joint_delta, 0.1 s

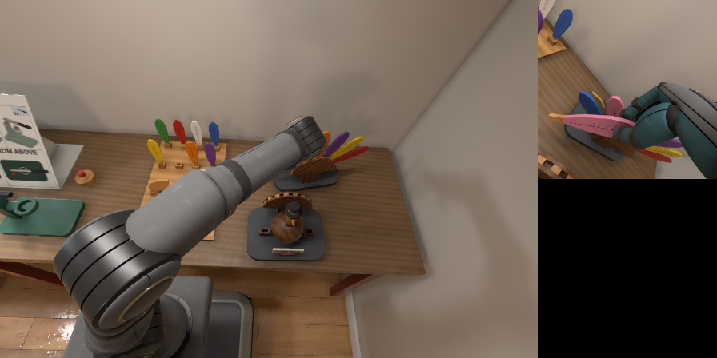R joints 68 13 25 95 22 45 -59, 441 -290 259, 0 -11 -99, 100 1 -1, 2, tips 12 31 104, 19 45 106, 2 46 106. Torso joints 575. Base. Camera 48 -207 770, 53 -4 -85, 2 -100 6

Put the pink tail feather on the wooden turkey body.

R542608476354500599455498t500509497i499495498m500497499 B500500500
